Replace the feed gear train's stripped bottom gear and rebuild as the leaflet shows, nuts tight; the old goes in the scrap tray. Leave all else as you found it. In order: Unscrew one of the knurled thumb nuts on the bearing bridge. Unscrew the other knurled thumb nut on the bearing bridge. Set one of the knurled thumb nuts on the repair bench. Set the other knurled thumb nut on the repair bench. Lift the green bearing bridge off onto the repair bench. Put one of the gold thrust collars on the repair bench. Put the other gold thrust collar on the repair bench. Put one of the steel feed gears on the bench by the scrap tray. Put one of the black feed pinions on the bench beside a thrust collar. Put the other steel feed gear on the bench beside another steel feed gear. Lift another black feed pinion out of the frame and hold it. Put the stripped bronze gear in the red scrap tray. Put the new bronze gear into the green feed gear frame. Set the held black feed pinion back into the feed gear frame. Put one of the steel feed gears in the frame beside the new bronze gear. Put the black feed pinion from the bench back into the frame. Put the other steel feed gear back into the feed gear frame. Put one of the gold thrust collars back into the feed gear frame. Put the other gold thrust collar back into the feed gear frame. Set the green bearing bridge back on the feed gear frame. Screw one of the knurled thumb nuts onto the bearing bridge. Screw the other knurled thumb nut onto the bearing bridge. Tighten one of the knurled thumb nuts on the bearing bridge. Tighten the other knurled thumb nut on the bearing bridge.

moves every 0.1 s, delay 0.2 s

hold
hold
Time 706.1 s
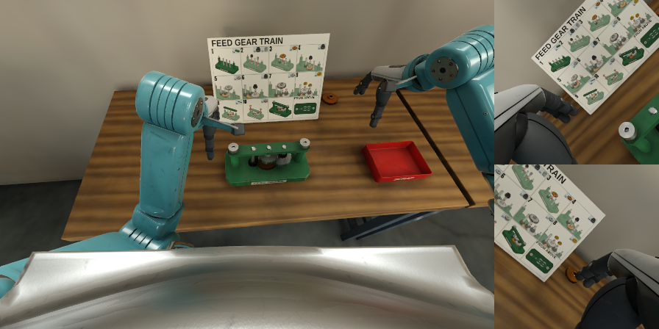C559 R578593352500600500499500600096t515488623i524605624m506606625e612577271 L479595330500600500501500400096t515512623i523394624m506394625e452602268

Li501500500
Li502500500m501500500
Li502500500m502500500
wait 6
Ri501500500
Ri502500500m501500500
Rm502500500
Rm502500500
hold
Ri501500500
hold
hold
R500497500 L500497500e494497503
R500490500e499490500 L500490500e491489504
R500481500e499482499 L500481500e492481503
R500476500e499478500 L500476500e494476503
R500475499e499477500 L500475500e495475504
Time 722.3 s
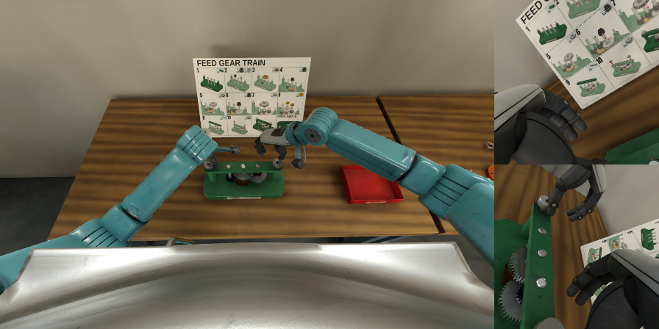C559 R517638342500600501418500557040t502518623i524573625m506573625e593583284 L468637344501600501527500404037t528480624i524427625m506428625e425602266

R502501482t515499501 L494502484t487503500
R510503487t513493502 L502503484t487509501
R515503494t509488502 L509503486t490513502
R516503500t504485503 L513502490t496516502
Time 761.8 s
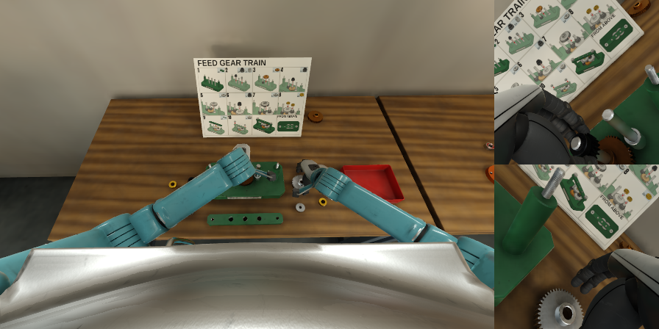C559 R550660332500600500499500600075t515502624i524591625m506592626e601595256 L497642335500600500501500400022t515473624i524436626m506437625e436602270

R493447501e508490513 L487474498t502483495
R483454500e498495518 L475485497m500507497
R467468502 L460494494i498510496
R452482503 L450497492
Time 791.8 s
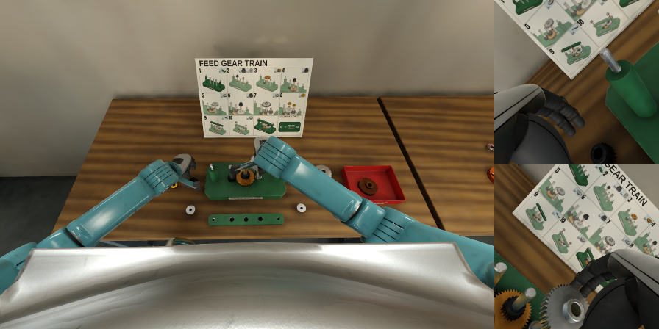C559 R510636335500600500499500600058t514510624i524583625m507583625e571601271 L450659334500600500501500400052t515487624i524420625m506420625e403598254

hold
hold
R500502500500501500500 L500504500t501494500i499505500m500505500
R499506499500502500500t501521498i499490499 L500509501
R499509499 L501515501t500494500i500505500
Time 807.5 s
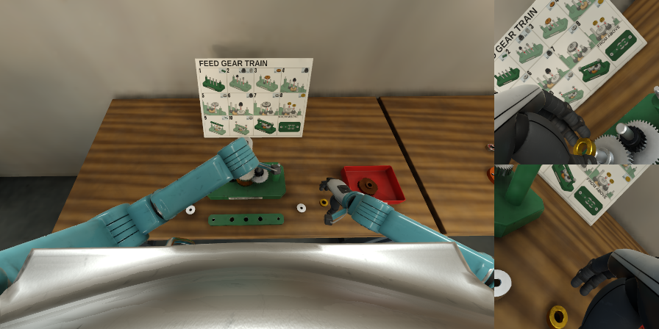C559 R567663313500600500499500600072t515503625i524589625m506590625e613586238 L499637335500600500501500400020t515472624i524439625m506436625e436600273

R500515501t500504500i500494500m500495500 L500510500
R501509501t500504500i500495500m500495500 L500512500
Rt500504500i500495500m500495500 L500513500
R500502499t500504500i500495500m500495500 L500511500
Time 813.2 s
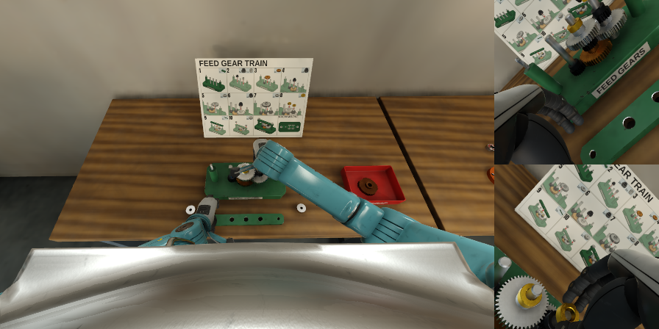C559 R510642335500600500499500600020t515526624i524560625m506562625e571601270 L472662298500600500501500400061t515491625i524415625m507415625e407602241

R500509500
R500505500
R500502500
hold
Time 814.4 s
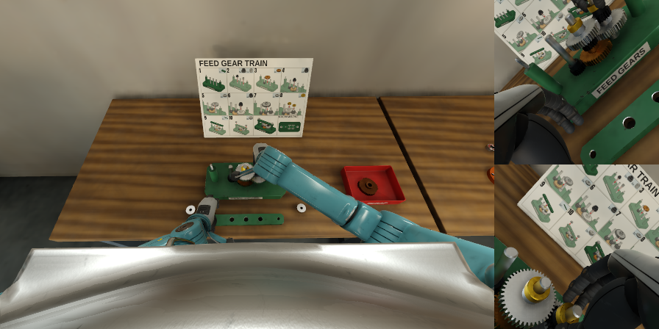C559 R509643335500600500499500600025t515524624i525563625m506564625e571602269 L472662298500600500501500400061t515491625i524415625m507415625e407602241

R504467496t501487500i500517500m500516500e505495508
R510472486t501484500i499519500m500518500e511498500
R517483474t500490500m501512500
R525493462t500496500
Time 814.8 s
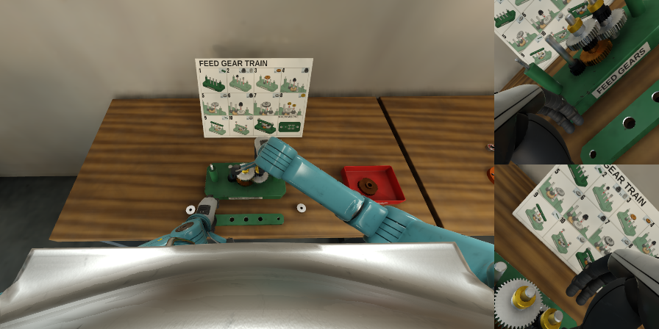C559 R512632331500600501499499600057t515510625i524581625m506582625e574600271 L472662298500600500501500400061t515491625i524415625m507415625e407602241

R530501455
R526515454i500501500
R519528457
R510541463e519499467
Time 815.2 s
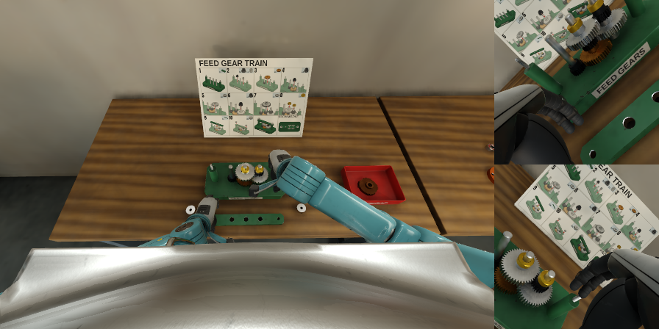C559 R523635313499600501499499600062t515508625i524585625m507585625e587601257 L472662298500600500501500400061t515491625i524415625m507415625e407602241

R504549468e510500472
R501549475e503501478
R500544482e499502484
R500532491e497502492
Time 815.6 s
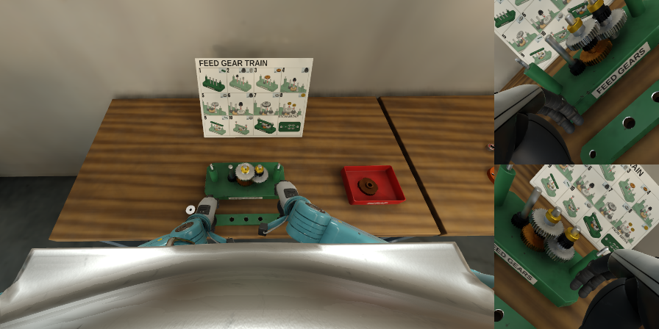C559 R525654300500600500499500600062t515508625i524585625m507585625e592601245 L472662298500600500501500400061t515491625i524415625m507415625e407602241

R500521497e497501497
R500509500
R500503500
hold
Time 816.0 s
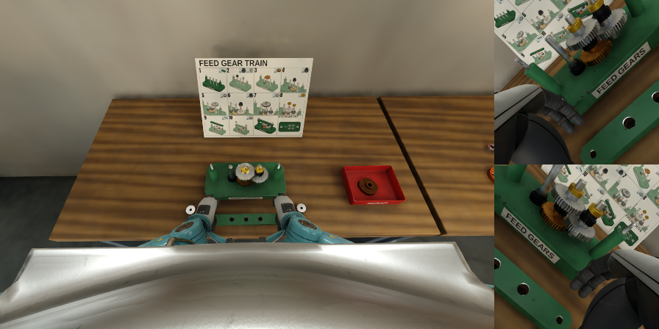C559 R525662299500600500499500600062t515508625i524585625m507585625e591602242 L472662298500600500501500400061t515491625i524415625m507415625e407602241

hold
R500503500t500502500i500497500m500497500 L500504500t500497500i499503500m500503500
R500507500t500505500i500495500m500495500 L501508500t500495500i499505500m500505500
R500511500i500495500m500495500 L501511500i500505500
R500513500t500504500i500495500m500495500 L501512500t500496500i500505500m500505500e502501502
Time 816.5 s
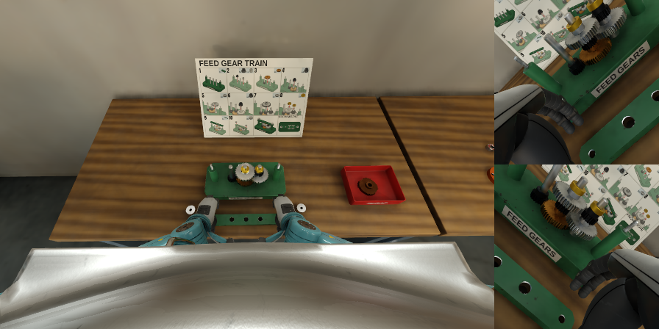C559 R525663299500600500499500600058t515510625i524583625m507583625e591602242 L472664298500600500501500400057t515489625i524417625m507417625e408602241

R499512500t500504500i500495500m500495500 L501511500t500496500i500505500m500505500e502501503
R499509500t500504500i500495500m500495500 L501509500t500496500i500505500m500505500
R499505500t500504500i500495500m500495500 L501505500t500496500i500505500m500505500
Rt500504500i500495500m500495500 Lt500496500i500505500m500505500
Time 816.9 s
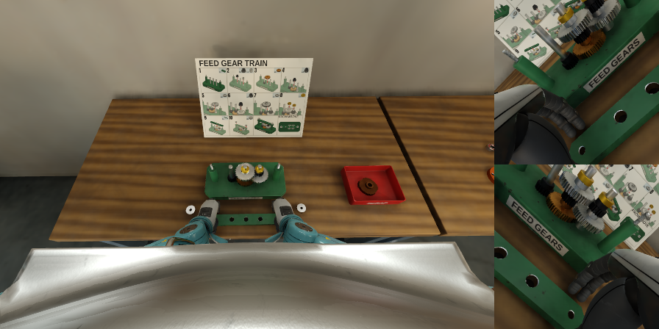C559 R525668299500600500499500600047t515515625i524576625m507577625e589603242 L473668298500600500501500400046t516484625i524423625m507423625e409603242

Rt500504500i500495500m500495500 Lt500496500i500505500m500505500
Rt500504500i500495500m500495500 Lt500496500i500505500m500505500
Rt500505500i500495500m500495500 Lt499495500i500505500m500505500
Rt500505500i500501500m500499500 Lt499495500i500499500m500499500
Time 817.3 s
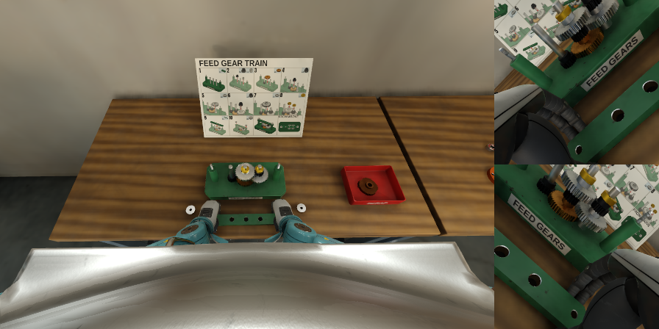C559 R524669299500600500499500600037t515519625i524571625m507571626e589603242 L473669298500600500501500400036t516480625i524429626m507429625e409603242

Rt500502500i500502500m500501500 Lt500499500i500501500m500501500
Rt500507499i500496499m500496499 Lt501492499i499505499m499504499
Rt501513497i499491498m499491497 Lt501486496i499510498m499509497
Rt501519495i499488498m499488496 Lt501481495i499511497m499511496
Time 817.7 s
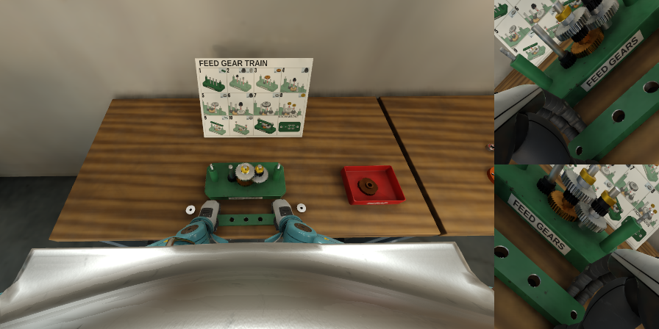C559 R524669299500600500499500600034t515522625i524571625m507571626e589603242 L473669298500600500501500400033t515478625i524430626m507430626e409603242

Ri499490498
Rt501520495i499490498m500489497 Lt501480495i499511497m500511497
Lm500510497
R501499500 L500499500
R501493500 L500493500
R500485500 L500484500
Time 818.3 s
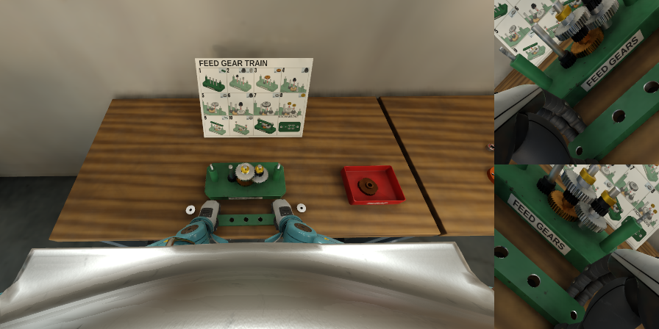C559 R525668298500600500499500600031t515523625i524568625m507569626e589603242 L473669298500600500501500400031t515477624i524432625m506431625e409603242

R499471502 L499471502
R500457506 L500459506
R500449515e504496516 L500449514e495496515
R500446523e500497525 L499445523e498497523
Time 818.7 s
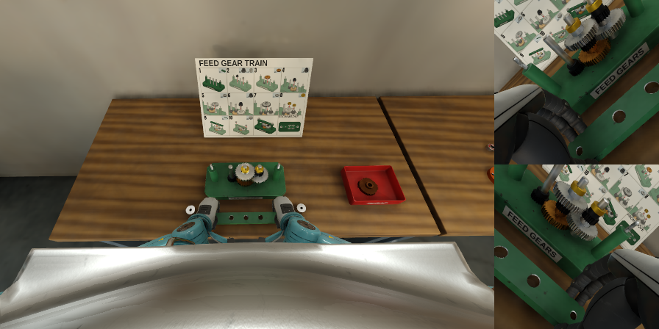C559 R525655300499600500499500600031t515523625i524568625m507568626e591602243 L473655300500600500501500400030t515477624i524432625m507431625e407602242

R499446530e495498530 L499446530e503497529
R499450534e491498533 L499451534e507497533
R499464542e489496536 L499465542e509496535
R499480549e488495536 L499480549e511494535
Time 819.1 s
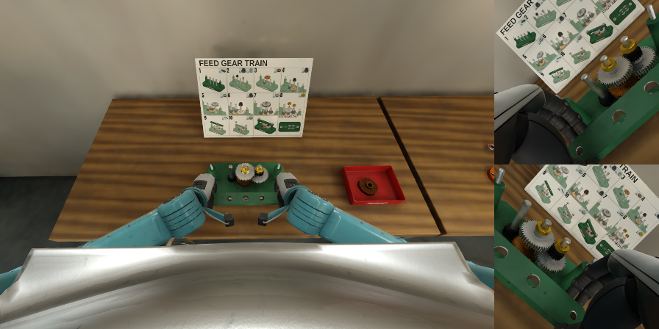C559 R524636311500600500499500600031t516523625i524568625m507568626e590601254 L473636311500600500501500400030t516477624i524432625m507432625e408601254

R499491550 L499491550e510494531
R499497544 L499497544e509494525
R500503528 L499504528e505496514
R500507513 L500507514
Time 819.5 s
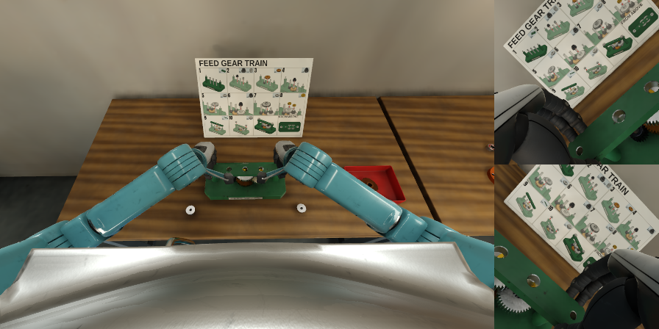C559 R524631331500600500499500600031t515523625i524568625m507568626e585599267 L472631330500600499501499400030t515477624i524432625m507432625e412598266

R500506504 L500506504
hold
hold
hold
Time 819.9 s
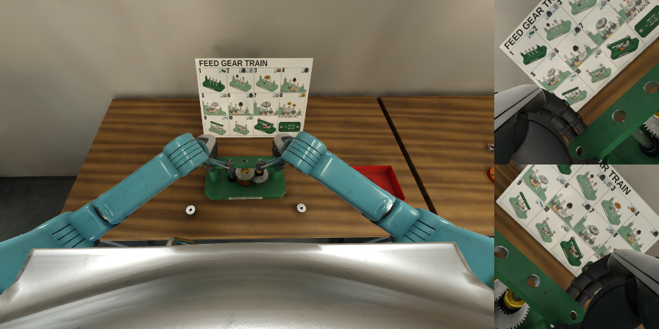C559 R524633335500600500499500600031t515523625i524568625m507568626e584598269 L472633334500600499501499400030t515477624i524432625m507432625e413598268

R500500499 L500500500
R500501500
L500500500
R500500500 L500501500
R500502500 L500503500
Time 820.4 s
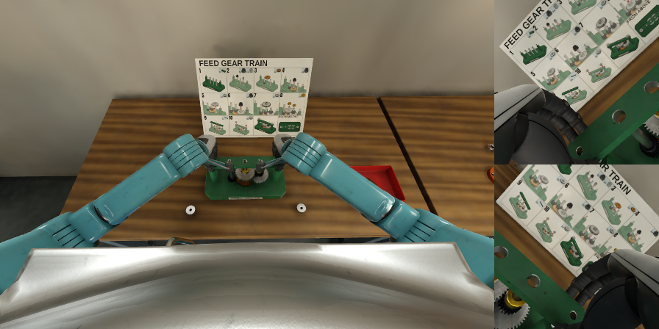C559 R524633335500600500499500600031t515523625i524568625m507568626e584598269 L472634334500600500501500400030t515477624i524432625m507432625e413598268

R500505499 L500505500
R500507499 L500507500
R500508499 L500507500
R500508500 L500508500
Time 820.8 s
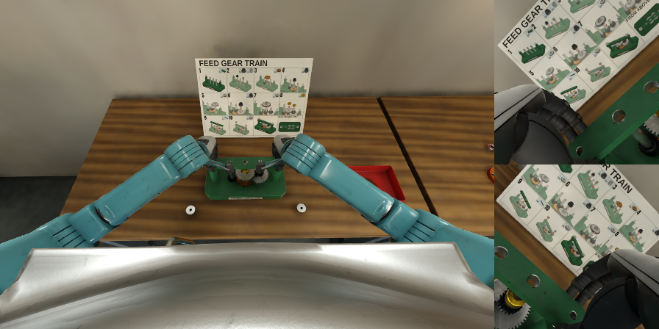C559 R524635335500600500499500600031t516523625i524568625m507568626e584599268 L472636335500600500501500400030t515477624i524432625m507432625e413598267

R500508500 L500508499
R500507500 L500507499
R500507500 L500507500
R500507500 L500507500
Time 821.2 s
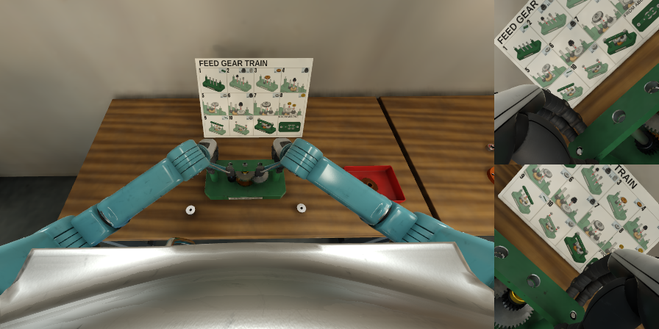C559 R524640335500600500499500600031t516523625i524568625m507568626e584599267 L472640335500600500501500400030t515477624i524432625m507432625e414599266

R500506500 L500506500
R500503499
L500501499
hold
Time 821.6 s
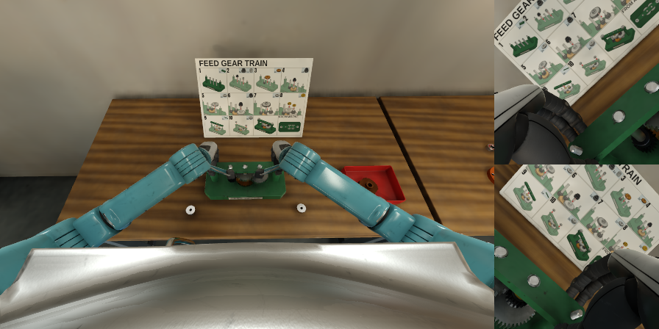C559 R524642335500600500499500600031t515523625i524568625m507568626e583600266 L472642335500600500501500400030t515477624i524432625m507432625e414599266

hold
R500501500t501510498i499495499m500495498 L500502499t501490498i499505499m500505499
Rt500499500i500499500m500499500 Lt500501500i500501500m500501500
Ri500501500m500501500 Li500499500m500499500
Rt500499500i500502500m500502500 Lt500501500i500498500m500498500
R500495499t500499500i500503500m500502500 L500496499t500502500i500498500m500498500
R501488499t500498500i500503500m500503500 L499487500t500503500i500498500m500498500
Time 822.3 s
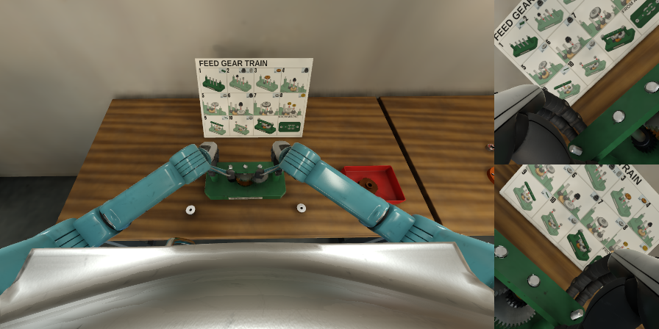C559 R524642335500600500499500600035t515520625i524570626m507570626e583600266 L472643335500600500501500400034t515479625i524430625m507430625e414599266

R502478499t500493500i500509500m500510500 L498478499t500508500i500491500m500491500
R504474496t500490500i500511500m500512500 L496473496t500509500i500489500m500489500
R512479488500501500500t500493500m500509500 L489479488500499500500
R522489479500503500500 L479488479500497500500t500503500e478496487
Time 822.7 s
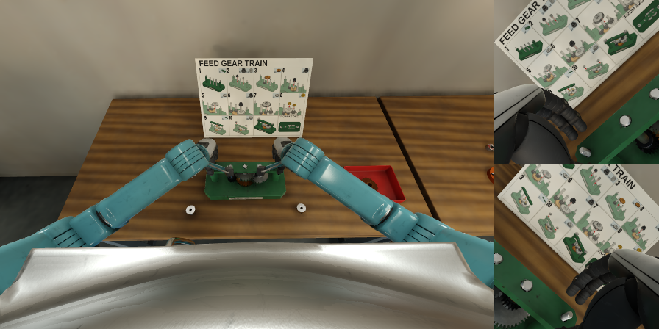C559 R525634334500600500499500600049t515515625i524578626m507579626e585599267 L472635334500600500501500400049t515486625i524422626m507422626e413598267

R532496468500504500500e532494476 L470495467500496500500e468494475
R537499462500504499500 L464499461500496500500e463490466
R536508462499504499500 L465508460500496500500e465488462
R530519466499504500500 L471519464500496500500
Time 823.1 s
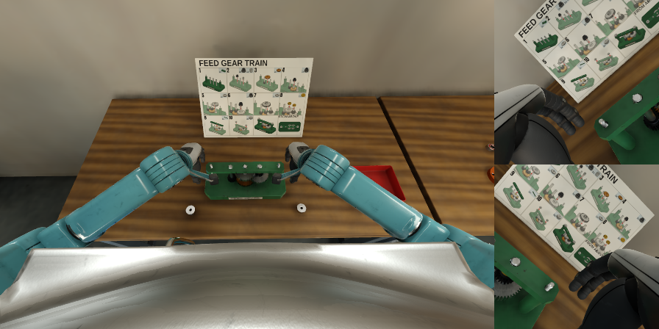C559 R539632320500600501505499600056t515511625i524583626m507583626e597596258 L458632319500600500506500400056t515489625i524418625m507418626e400596257

R519536473 L481536472
R510548481 L491548480499499501500
R504550487 L497550486
R501545491 L500545490
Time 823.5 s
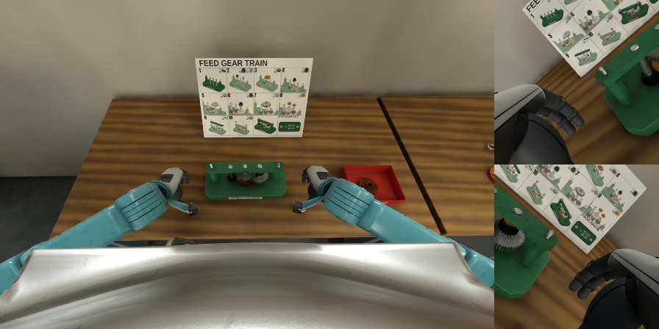C559 R546645310500600500508500600057t515511625i524583626m507583626e605593244 L451645309500600500509500400056t515489625i524418625m507418626e392593243

R500533495e494504495 L500533495e506504494
R500520498 L500520498e503502499
R500509500 L500509500
L500503500
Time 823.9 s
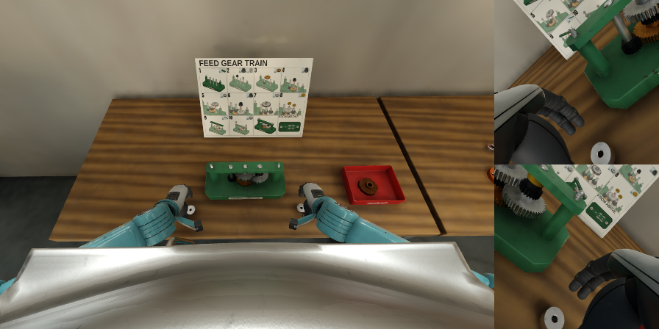C559 R546660307500600500507500600057t515511625i524583626m507583626e603595241 L451660306500600500509500400056t515489625i524418625m507418626e395595240

hold
hold
R500503501t500506500i500495500m499494500 L501504500t500494500i500505500m500505500
R500508501 L501508501
R500513500i500495500m500494500 L501513500i500505500m500505500
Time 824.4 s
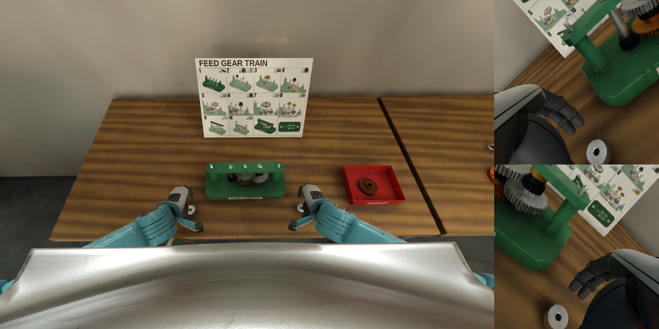C559 R546660307500600500507500600056t515511625i524583626m507583626e603595241 L451660306500600500509500400056t515489625i524418625m507418626e395595240

R500516500t500504500i500495500m500494500 L501516500t500496500i500505500m500506500
R500514500t500504500i500494500m500494500 L501515500t500496500i500505500m500506500
R500510500t500504500i500494500m500494500 L501510500t500496500i500505500m500506500
R500505500t500505500i500494500m500494500 L501505500t500496500i500505500m500506500
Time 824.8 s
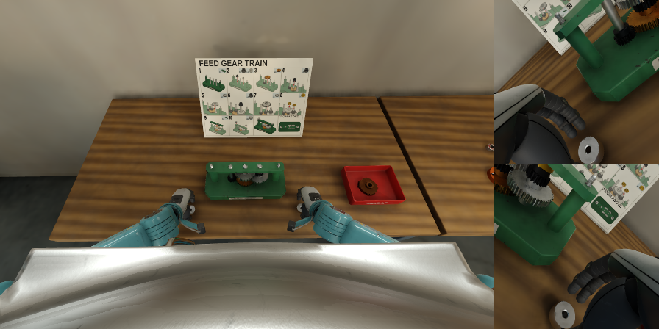C559 R546667307500600500507500600041t516518625i524575626m506573626e601597240 L451667307500600500509500400041t515482625i524426625m507426626e398597239

Rt500505500i500494500m500494500 Lt500496500i500505500m500506500
R500500500t499505500i500494500m500493500 Lt500495500i500505500m500506500
Rt499505499i500494499m500493499 Lt500495500i500505500m500506500
Rt500501500i500494500m500498499 Lt500498500i500505500m500501500
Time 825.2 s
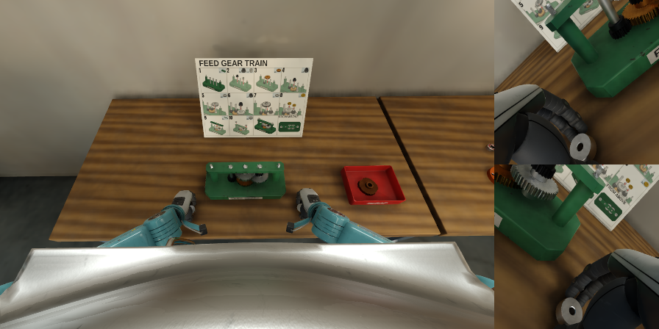C559 R546668307500600500507500600030t516523625i524568626m506567626e600597240 L452668307500600500509500400031t515478625i524431625m507432626e398597239

Rt500503500i500498500m500497499 Lt500500499i500505500
Rt501509498i499497499m500495498 Li500503500
Rt501516496i499495498m500493497 Lt500491498i499502499m500506498
Rt501514496 Lt501485497i499504498m499508497
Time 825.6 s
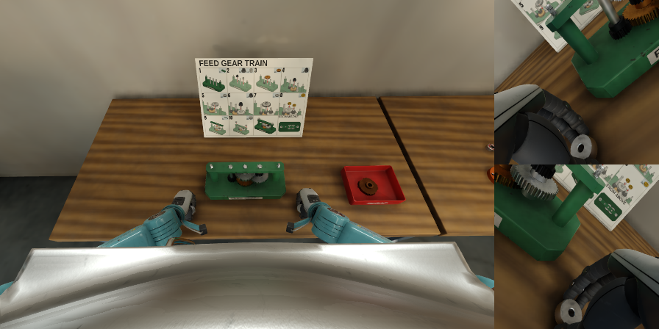C559 R546668307500600500507500600026t515523625i524564626m506565626e600597240 L452668307500600500509500400028t515478624i524436626m507433626e398597239

Lt501489499i499502499m499505498
Rt501512497 Lt501489498i499504499m500506498
Lt501488498i499505499m500507498
Lt500487497
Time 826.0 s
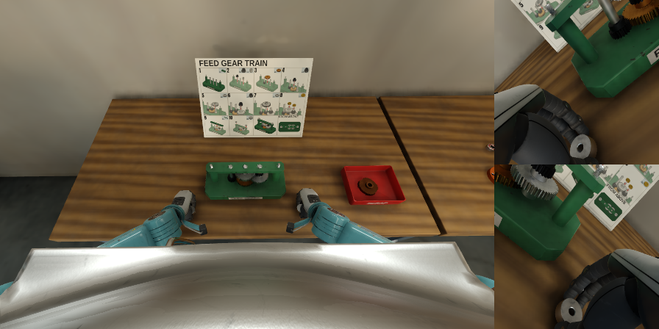C559 R546668307500600500507500600025t515525624i524565625m507565626e600597240 L452668307500600500509500400025t516475625i524435625m506434626e398597239

R500499500 L500499500
R500494500 L500494500m500508497
R500486500 L500486500i499506498
R500474502500498500500 L499472502500499500500t501486497
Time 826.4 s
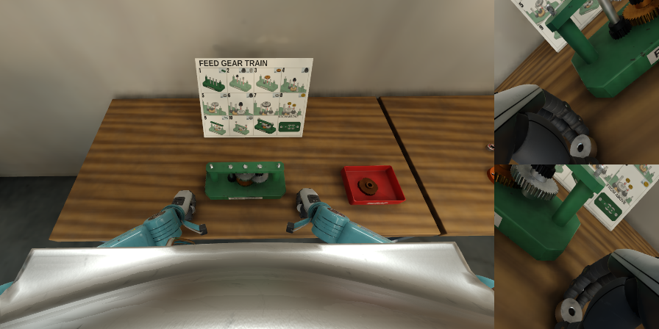C559 R546667307500600500507500600025t515525624i524565625m507565626e600597240 L452667307500600500509500400025t515475624i524436625m506434626e398597239

R500462504500495500500e515489509 L500458504500497500500e490493506
R500451507500491500500t501514497i499494498m499493497e520484515 L500448508500496500500t501484496i499506498m499509496e492494511
R499445509500488500500t501515496i498493498m499492497e522480519 L500443510500494500500t501483495i499507498m499510496e497497514
R499444511500486500500t501517496i498492498m499491497e521478522 L503444513500493500500e506502518
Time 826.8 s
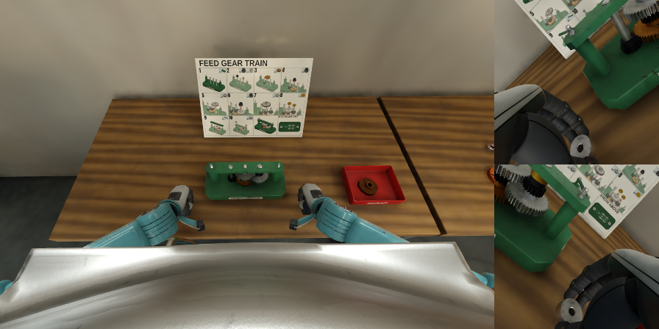C559 R546655309500600500503500600025t515525624i524565625m507565626e607593243 L452654308500600500512500401025t515475625i524436625m507435626e395595241

R497447512500484500500 L507449516500491500500e516508524
R490460516500480500500 L516463524500488500500e533515532
R482475522500475500500 L524478532500485500500e547518538
R475489529499470500500 L531491539500483500500
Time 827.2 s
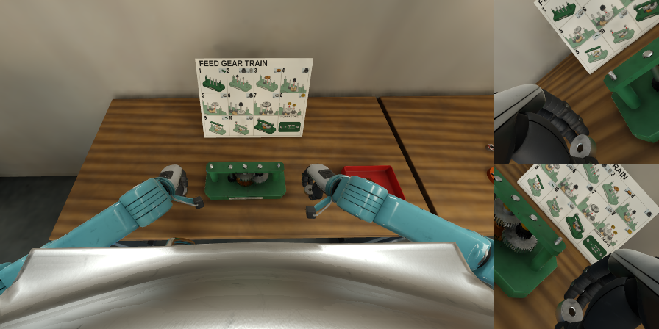C559 R545632313500600501480499598024t515525624i524564626m506564626e614584253 L454632314500600500524500403024t515475624i524436625m506435626e401598251

R469496534499466500500 L534498540500483501500
R469498534500467501500 L530502533500485501500
R471500530500470501500 L522505524500488500500
R477504523500475501500 L512510513500493499500
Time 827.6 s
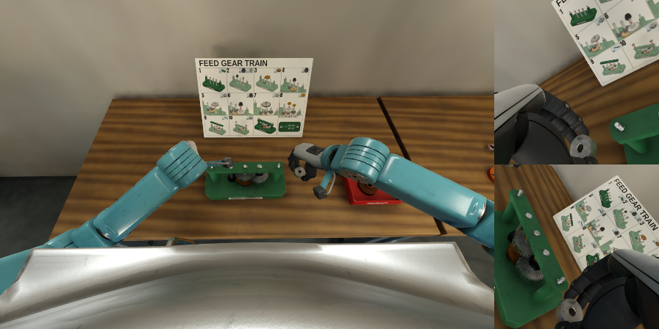C559 R533628327501600500435501576024t515525624i523565626m506564626e609581269 L468628330499600500548500412024t515475624i524436625m506435626e424602266

R484507516500481501500 L505512505501496500500
R492510508500488501500 L501508501
R497511503500494501500
R500508501501497500500
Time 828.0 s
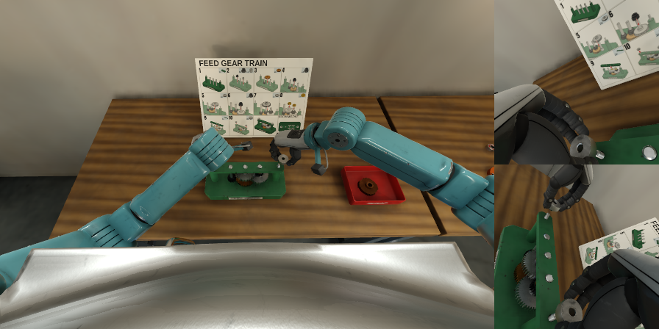C559 R526630334500600500417501556024t515525624i524565626m506564626e603580279 L471632334499600500555500416024t515475624i524436625m506435626e430602268

hold
R500500499500500500500
hold
R500500500 L500500500t500483496
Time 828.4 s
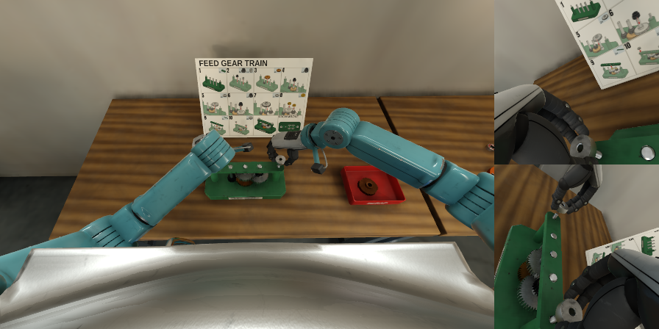C559 R525632335500600500415500552024t515525624i524565626m506564626e603581279 L471633334499600500555500416024t515475624i524436625m506435626e430602268

R500501500 L500501501
R499501499t500516496 L500502501
R499502499 L500501501
L500501501
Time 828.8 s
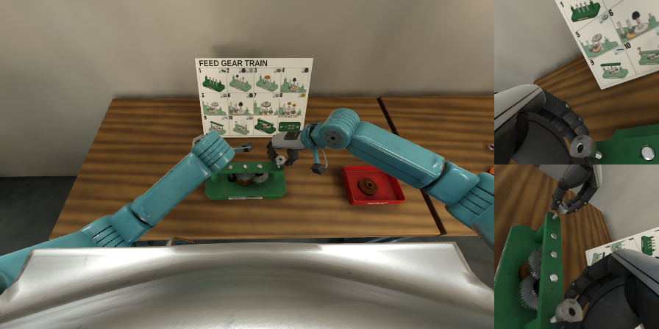C559 R525633335500600500415500552024t515525624i524565626m506564626e603581279 L471633334499600500555500416024t515475624i524436625m506435626e430602268

R500503500 L500503501
R500505500 L500505500
R500507500 L500507500
R500507500 L500507500
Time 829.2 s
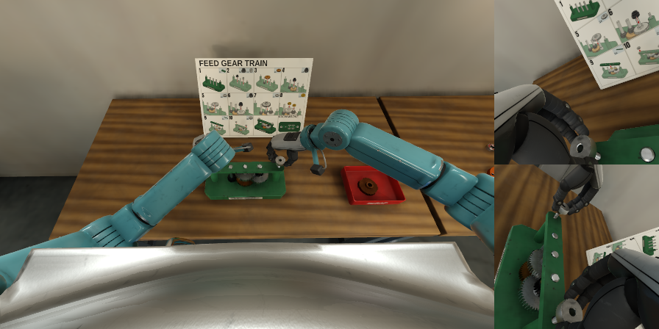C559 R525634334500600500415500552024t515525624i523564626m506564626e603581279 L471634335499600500555500416024t515475624i524436625m506435626e430603267

R500506500 L500507500
R500505500 L500506499
R500503500 L500504499
hold
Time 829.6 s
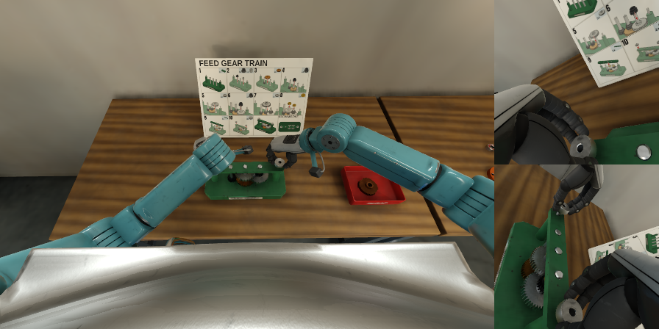C559 R525637334500600500415500552024t515525624i523564626m506564626e602582278 L471637335499600500555500416024t515475624i524436625m506435626e430603267

hold
R500500499500508500500 L500501500500508500500
R500501499500518500500 L500501500500518500500e478496500
R501501499500530499500 L500501499500530500500
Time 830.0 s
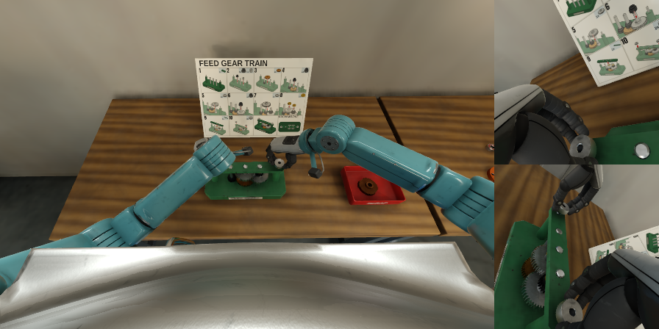C559 R525637335500600500415500553024t514525624i524564626m506565626e602583278 L471637335499600500554500416024t515475624i523436625m506435625e429603266

R501501499500540499500 L499501499499540500500
R501501499500545500500 L499501499499544500500
R501501499500545500500 L499501499500545500500
R502501499500545499500 L499501499500545499500e457474510
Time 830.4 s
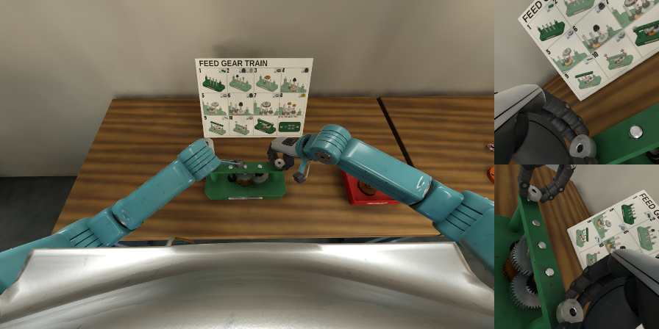C559 R525637335500600500449500586024t513526624i524564626m506565626e596592270 L471637335499600500510500400024t516475624i524436625m506435625e413599267

R502501498500543499500 L498500499500542499500
R501501498500528499500 L498500500500527500500
Lt498483496
L499500500500502500500
